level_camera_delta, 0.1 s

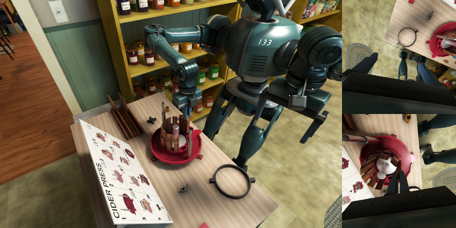R 49 501 557, 1 100 0, 85 -1 52, 6. L 277 342 331, 1 100 0, -68 0 74, 110. Base. Camera 1438, -2 66 75, 100 4 0

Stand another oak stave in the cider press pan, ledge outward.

R500504500500500500494 L500500500 B500500500
